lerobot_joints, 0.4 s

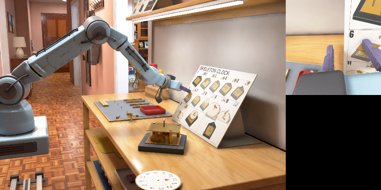R joints 12 51 21 87 -2 -24 -6, 816 36 147, 90 18 -40, 20 -98 1, 58. Torso joints 504. Base. Camera 168 -1255 387, 33 93 -19, 94 -33 0
{"j1.pos": 12.4, "j2.pos": 50.8, "j3.pos": 20.7, "j4.pos": 87.3, "j5.pos": -1.6, "j6.pos": -24.0, "j7.pos": -5.7, "grip.pos": 80, "t1.pos": 503.5, "forward.pos": 0.0, "left.pos": 0.0, "turn_left.pos": 0.0}

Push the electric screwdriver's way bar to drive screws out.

{"j1.pos": 12.4, "j2.pos": 51.4, "j3.pos": 20.7, "j4.pos": 86.9, "j5.pos": -1.8, "j6.pos": -24.4, "j7.pos": -5.7, "grip.pos": 80, "t1.pos": 503.5, "forward.pos": 0.0, "left.pos": 0.1, "turn_left.pos": 0.0}
